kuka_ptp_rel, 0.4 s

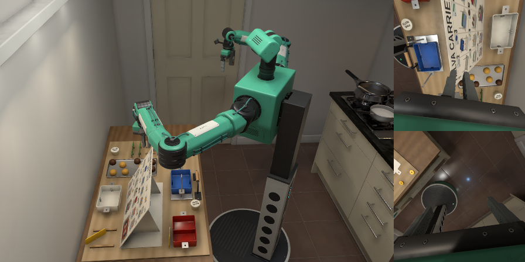R joints 109 79 -90 122 -77 104 -135, 432 -399 454, 0 0 -100, 0 -100 0, 110. L joints 107 77 -108 117 93 -87 148, 475 416 335, 0 0 -100, 95 32 0, 14. Torso joints 829. Base. Camera -337 1406 1308, 39 -72 -57, -87 -49 2

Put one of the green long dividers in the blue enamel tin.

R: PTP_REL {A1 -0.02, A2 -0.10, A3 -0.01, A4 -0.06, A5 -0.01, A6 -0.01, A7 0.03}
L: PTP_REL {A1 -0.96, A2 -1.86, A3 -0.14, A4 -0.96, A5 -0.17, A6 1.10, A7 0.84}
L: GRIP(17.6)
